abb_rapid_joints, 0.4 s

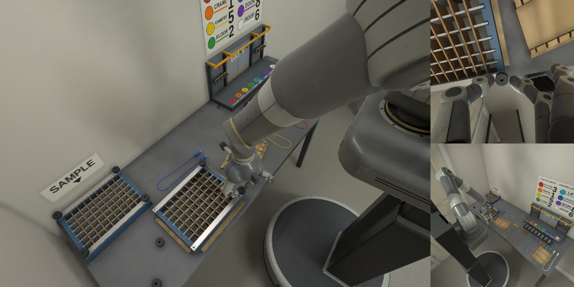R joints -78 54 -42 129 71 38 70, 362 246 871, 0 0 -100, -32 -95 0, 28, tips 0 -27 176, 30 99 175, 0 24 178, -30 103 173. Torso joints 884. Base. Camera 165 565 1556, 43 -47 -77, -79 -61 -7
MoveAbsJ [-78.3,53.8,-41.7,128.8,71.3,38.3,70.1], vmax, fine, tool0;
g_MoveTo 27.6;
Set_thumb [0.0,-27.0,176.1];
Set_index [30.3,98.6,175.3];
Set_middle [0.0,23.9,177.7];
Set_ring [-30.3,103.4,173.1];
Set_torso [884.1];
Set_base [0.0,0.0,0.0];

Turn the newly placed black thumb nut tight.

MoveAbsJ [-70.8,49.3,-33.7,128.6,67.0,29.9,27.6], vmax, fine, tool0;
g_MoveTo 31.9;
Set_thumb [0.0,-28.4,176.2];
Set_index [30.3,119.0,162.0];
Set_middle [0.0,25.8,177.8];
Set_ring [-30.3,120.7,160.3];
Set_base [-0.1,0.0,0.0];
